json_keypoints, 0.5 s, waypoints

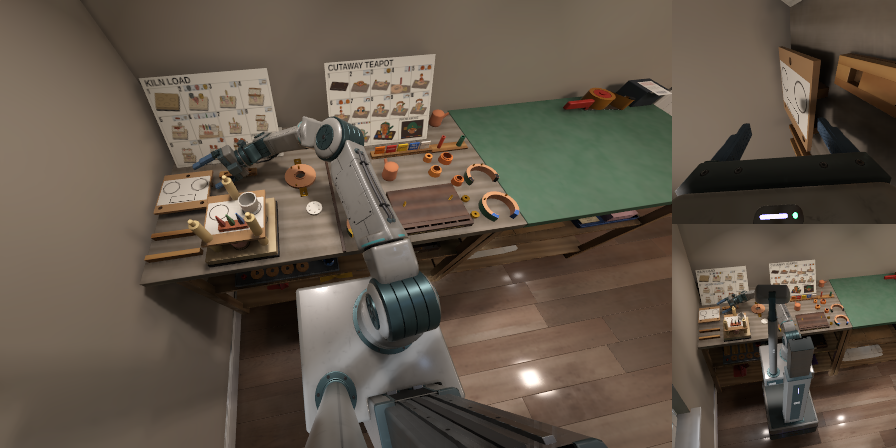R 595 480 917, -27 93 -24, 1 -24 -97, 95. Base. Camera -9 139 1493, 51 -9 -86, -17 -99 0
{"arm": {"points": [627.0, 368.3, 945.8, 594.6, 494.5, 973.1, 595.3, 466.3, 861.4]}, "base": [0.0, 0.0, 0.000]}

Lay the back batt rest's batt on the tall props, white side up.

{"arm": {"points": [614.2, 408.9, 928.7, 582.9, 535.3, 956.6, 582.9, 507.4, 844.7]}}
